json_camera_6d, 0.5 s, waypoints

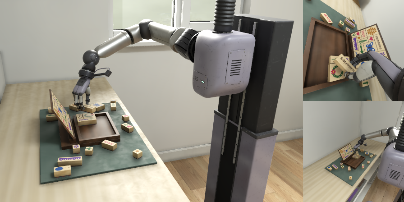R -283 19 1243, 2 89 46, -44 42 -80, 22, tips 12 22 104, 20 56 105, 6 56 105, -8 35 49. Base. Camera 580, 3 -93 -37
{"arm": {"position": [-0.283, 0.019, 1.243], "rotation": [0.898, 0.188, -0.398, -0.440, 0.418, -0.795], "gripper": 0.022, "thumb": [0.012, 0.022, 0.104], "index": [0.020, 0.056, 0.105], "middle": [0.006, 0.056, 0.105], "ring": [-0.008, 0.035, 0.049]}, "base": [0.000, 0.000, 0.000]}

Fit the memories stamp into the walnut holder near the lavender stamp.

{"arm": {"position": [-0.278, 0.032, 1.210], "rotation": [0.960, -0.070, 0.270, 0.272, 0.459, -0.846], "gripper": 0.008, "thumb": [0.013, 0.028, 0.103], "index": [0.019, 0.053, 0.104], "middle": [0.006, 0.052, 0.104], "ring": [-0.008, 0.034, 0.050]}, "base": [0.000, 0.000, 0.000]}
